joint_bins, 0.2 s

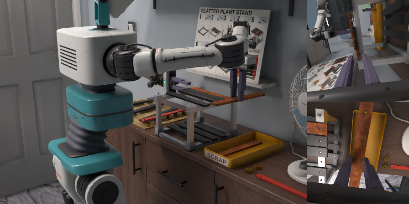R joints 97 40 -88 85 -85 97 -137, 520 -223 226, 0 1 -100, 4 -100 -1, 29. L joints 71 41 -104 47 12 82 -29, 564 164 184, 7 -100 0, 0 0 -100, 24. Torso joints 388. Base. Camera -528 -1361 642, 49 83 -27, 86 -51 -2

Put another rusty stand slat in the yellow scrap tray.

128 129 128 127 128 129 121 38 128 128 128 128 128 128 128 47 128 128 128 128
